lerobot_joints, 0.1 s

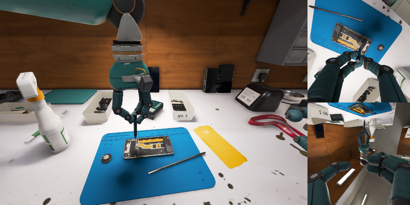R joints -15 49 3 120 -40 44 -5, 338 -223 932, 50 87 0, -87 50 -1, 33, tips 0 -26 130, 12 25 131, -12 24 131. L joints 88 39 -77 97 -98 83 -164, 450 49 865, 1 0 -100, -49 87 0, 0, tips 0 9 145, 12 -7 147, -12 3 144. Torso joints 470. Base. Head -1 29. Camera 199 -1 1047, 88 -1 -48, -1 -100 0
{"right_j1.pos": -14.5, "right_j2.pos": 49.4, "right_j3.pos": 2.7, "right_j4.pos": 119.7, "right_j5.pos": -40.2, "right_j6.pos": 43.9, "right_j7.pos": -5.4, "right_grip.pos": 27, "right_thumb_x.pos": 0.0, "right_thumb_y.pos": -26.0, "right_thumb_z.pos": 129.7, "right_index_x.pos": 11.5, "right_index_y.pos": 24.7, "right_index_z.pos": 131.1, "right_middle_x.pos": -11.5, "right_middle_y.pos": 24.5, "right_middle_z.pos": 130.7, "left_j1.pos": 88.2, "left_j2.pos": 39.1, "left_j3.pos": -77.2, "left_j4.pos": 96.7, "left_j5.pos": -97.6, "left_j6.pos": 82.8, "left_j7.pos": -164.5, "left_grip.pos": 0, "left_thumb_x.pos": 0.0, "left_thumb_y.pos": 8.8, "left_thumb_z.pos": 145.4, "left_index_x.pos": 11.5, "left_index_y.pos": -7.4, "left_index_z.pos": 147.0, "left_middle_x.pos": -11.5, "left_middle_y.pos": 2.5, "left_middle_z.pos": 143.5, "t1.pos": 469.6, "forward.pos": 0.0, "left.pos": 0.0, "turn_left.pos": 0.0, "pan.pos": -0.6, "tilt.pos": 28.5}

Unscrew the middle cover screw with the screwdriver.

{"right_j1.pos": -14.5, "right_j2.pos": 49.4, "right_j3.pos": 2.7, "right_j4.pos": 119.7, "right_j5.pos": -40.2, "right_j6.pos": 43.9, "right_j7.pos": -5.4, "right_grip.pos": 27, "right_thumb_x.pos": 0.0, "right_thumb_y.pos": -25.6, "right_thumb_z.pos": 130.0, "right_index_x.pos": 11.5, "right_index_y.pos": 24.8, "right_index_z.pos": 131.0, "right_middle_x.pos": -11.5, "right_middle_y.pos": 24.9, "right_middle_z.pos": 130.5, "left_j1.pos": 88.1, "left_j2.pos": 39.1, "left_j3.pos": -77.2, "left_j4.pos": 96.7, "left_j5.pos": -97.6, "left_j6.pos": 82.7, "left_j7.pos": -164.5, "left_grip.pos": 0, "left_thumb_x.pos": 0.0, "left_thumb_y.pos": -3.5, "left_thumb_z.pos": 139.9, "left_index_x.pos": 11.5, "left_index_y.pos": 10.0, "left_index_z.pos": 138.6, "left_middle_x.pos": -11.5, "left_middle_y.pos": 5.7, "left_middle_z.pos": 142.0, "t1.pos": 469.6, "forward.pos": -0.1, "left.pos": -0.1, "turn_left.pos": 0.0, "pan.pos": -0.6, "tilt.pos": 28.3}
